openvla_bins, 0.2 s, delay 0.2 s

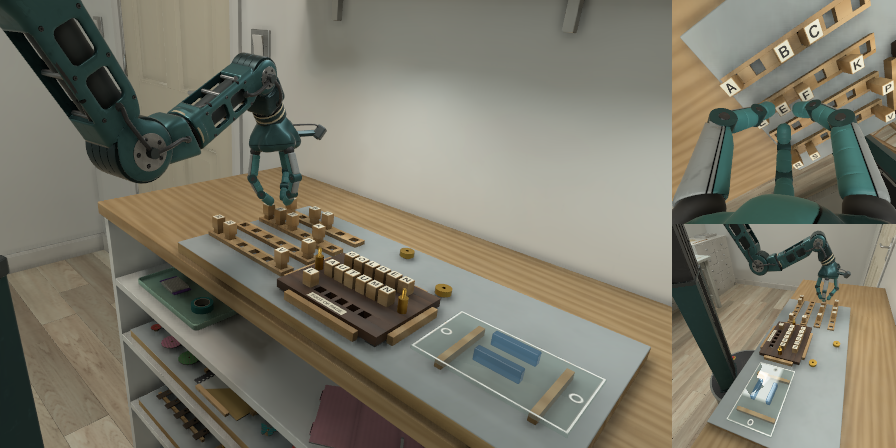R -111 -54 959, 6 97 25, -25 26 -93, 25, tips 0 -21 152, 18 10 152, -17 10 153. Base. Camera 402, 6 -93 -37

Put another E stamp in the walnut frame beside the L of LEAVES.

128 128 128 128 128 128 43 128 128 128 128 128 128 128 128 128 128 128 128
